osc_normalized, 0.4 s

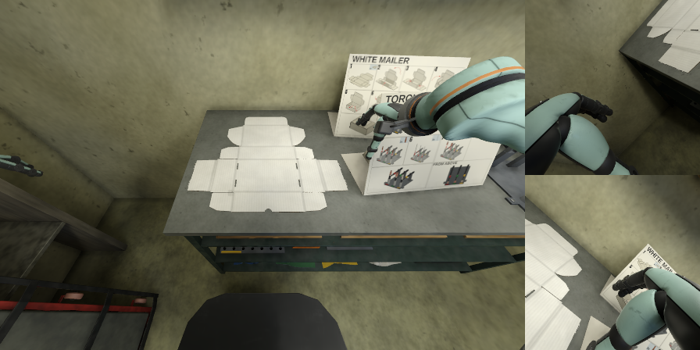R 471 -239 224, 18 5 -98, 98 -9 18, 81, tips 13 -10 103, 18 89 104, 3 90 105. L 318 451 222, 0 0 -100, -100 0 0, 81, tips 13 10 103, 18 -89 104, 3 -89 105. Base. Head 0 43. Camera 147 1 487, 63 0 -78, 0 -100 0

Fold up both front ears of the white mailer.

[-0.006, 0.016, -0.071, 0.000, 0.000, 0.000, -0.98, 0.000, 0.037, 0.006, 0.000, -0.036, 0.006, 0.000, -0.037, 0.000, 0.060, -0.040, -0.097, -0.001, -0.068, -0.028, -0.98, 0.000, -0.037, 0.006, 0.000, 0.037, 0.006, 0.000, 0.037, 0.000, 0.000, 0.000, 0.000, 0.000, 0.000]
